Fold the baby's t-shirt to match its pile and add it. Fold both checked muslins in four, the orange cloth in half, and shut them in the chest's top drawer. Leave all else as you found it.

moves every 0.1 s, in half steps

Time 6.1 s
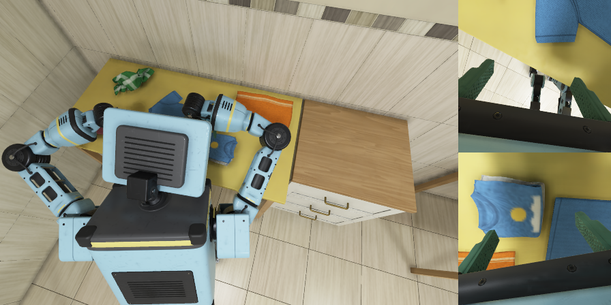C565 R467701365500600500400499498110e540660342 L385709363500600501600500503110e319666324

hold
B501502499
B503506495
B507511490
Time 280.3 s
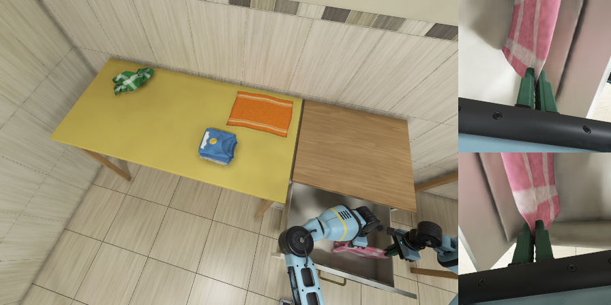C565 R673755245480592467520537591005e735700206 L636754255511590458473462411004e556694256

R482496429481498504500e515506488 L480496432481502504500
R481496430482500505500e515504488 L479496434482502505500
R489496455488500504500 L486498455488502504500
hold
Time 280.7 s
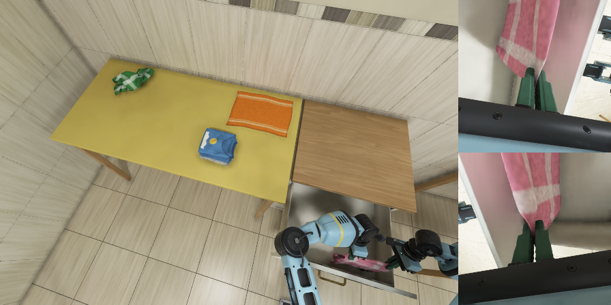C565 R670754234478588459519546587005e738701204 L633754244509586450474453416004e553696256

hold
hold
hold
hold
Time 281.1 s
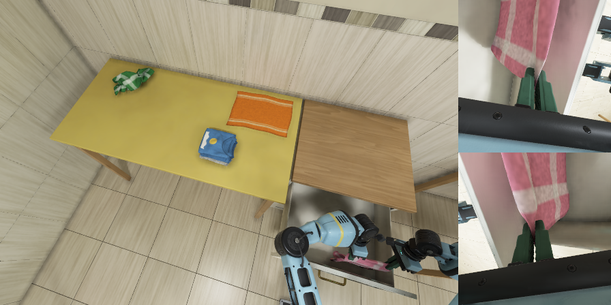C565 R670754234477588458519546587005e738701204 L633754244508586449474453416004e553696256

hold
hold
hold
hold
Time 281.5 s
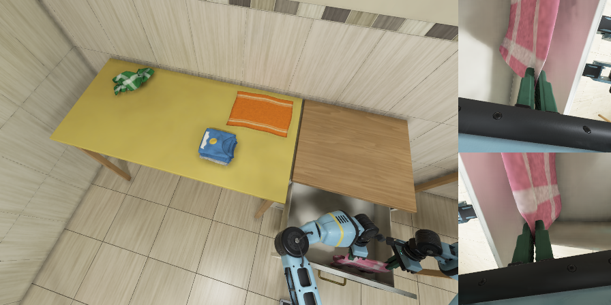C565 R670754234477588458519546587005e738702204 L633754244508586449474453416004e553696256

hold
hold
hold
hold
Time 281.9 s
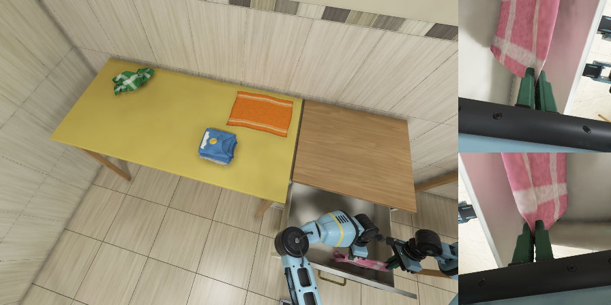C565 R670754234477588458519546587005e738702204 L633754244508586449474453416004e553696256

hold
hold
hold
hold
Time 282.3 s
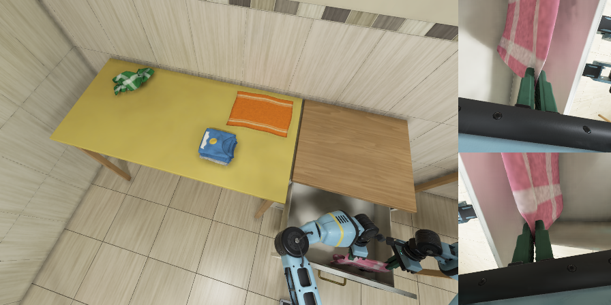C565 R670754234477588458519546587005e738702204 L633754244508586449474453416004e553696256

hold
hold
hold
hold
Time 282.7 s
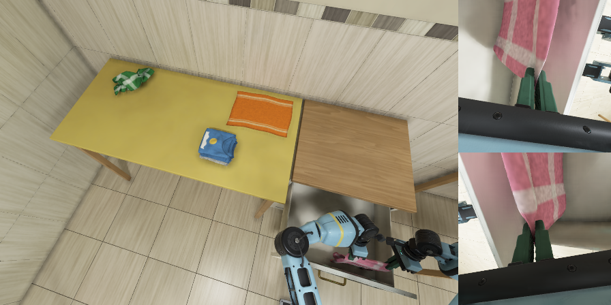C565 R670754234477588458519546587005e738702204 L633754244508586449474453416004e553696256

hold
hold
hold
hold
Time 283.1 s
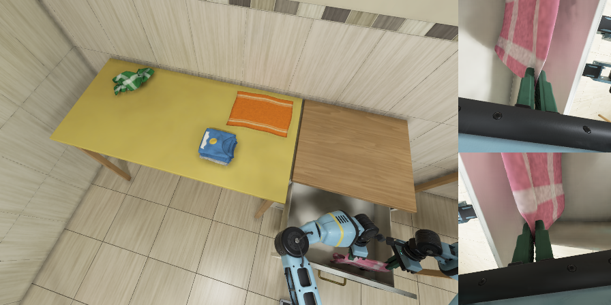C565 R670754234477588458519546587005e738702204 L633754244508586449474453416004e553696256

hold
hold
hold
hold
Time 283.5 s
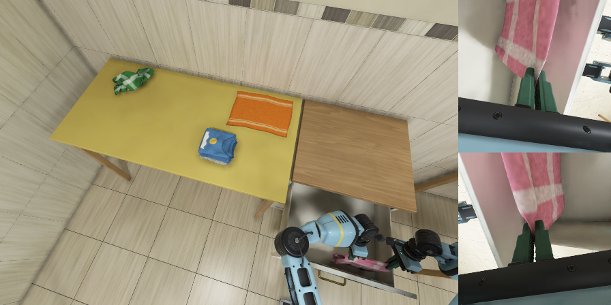C565 R670754234477588458519546587005e738702204 L633754244508586449474453416004e553696256

hold
hold
hold
hold
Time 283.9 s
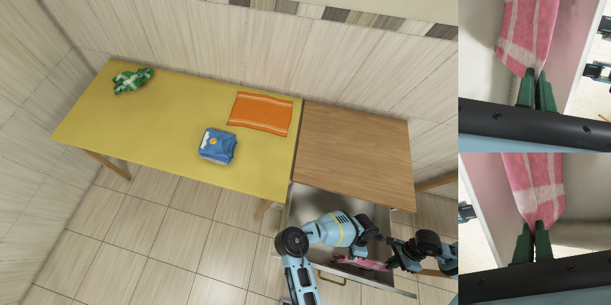C565 R670754234477588458519546587005e738702204 L633754244508586449474453416004e553696256

hold
hold
hold
hold
